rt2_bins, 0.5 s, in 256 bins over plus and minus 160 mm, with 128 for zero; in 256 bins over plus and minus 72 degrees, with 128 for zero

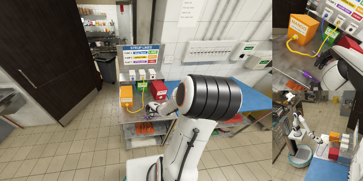R 528 -47 63, 7 15 -99, 100 0 7, 56, tips 21 27 176, 33 105 178, 9 105 178, -14 57 94, -30 55 85. Base. Camera 26 145 795, 76 -10 -64, -14 -99 0

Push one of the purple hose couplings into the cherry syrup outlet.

0 131 141 107 128 127 127 195 128 139 128 128 118 128 128 118 128 128 128 128 128 128 128 128 128 128
